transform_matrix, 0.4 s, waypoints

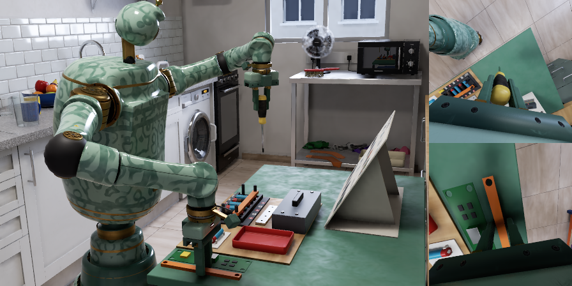R 429 -376 16, 0 1 -100, -11 -99 -1, 28. L 430 310 274, -3 5 -100, 78 63 1, 29. Base. Camera 768 -1375 568, -28 93 -24, 96 28 -3
right matrix: 0.994 -0.113 -0.005 0.429 -0.113 -0.994 0.008 -0.376 -0.006 -0.008 -1.000 0.016; gripper: 0.028
left matrix: -0.631 0.775 -0.029 0.430 0.774 0.632 0.045 0.310 0.054 0.006 -0.999 0.274; gripper: 0.029
base: 0.000 0.000 0.000

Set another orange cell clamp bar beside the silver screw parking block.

right matrix: 0.998 0.060 0.005 0.430 0.060 -0.998 0.006 -0.339 0.005 -0.006 -1.000 0.048
left matrix: -0.631 0.775 -0.029 0.430 0.774 0.632 0.045 0.310 0.053 0.006 -0.999 0.274; gripper: 0.019
